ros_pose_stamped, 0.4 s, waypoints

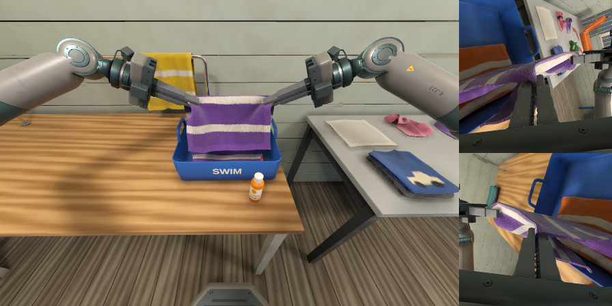R 592 -120 293, 17 86 -47, 16 -50 -85, 3. L 588 108 294, 19 -86 -47, -15 -50 85, 5. Base. Head 0 42. Camera 138 0 495, 74 0 -67, 0 -100 0
right_pose: {position: {x: 0.5921, y: -0.1201, z: 0.2929}, orientation: {x: -0.858, y: -0.027, z: -0.115, w: 0.500}}
right_gripper: {position: 0.0029}
left_pose: {position: {x: 0.5885, y: 0.1082, z: 0.2938}, orientation: {x: 0.857, y: -0.018, z: 0.124, w: 0.499}}
left_gripper: {position: 0.0050}
base: {forward: 0.0000, left: 0.0000, turn_left: 0.000}
head: {pan: -0.001, tilt: 0.734}

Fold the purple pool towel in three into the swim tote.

right_pose: {position: {x: 0.6357, y: -0.1202, z: 0.2607}, orientation: {x: -0.864, y: -0.026, z: -0.114, w: 0.490}}
right_gripper: {position: 0.0003}
left_pose: {position: {x: 0.6327, y: 0.1093, z: 0.2615}, orientation: {x: 0.863, y: -0.017, z: 0.123, w: 0.490}}
left_gripper: {position: 0.0041}
base: {forward: -0.0001, left: 0.0002, turn_left: 0.000}
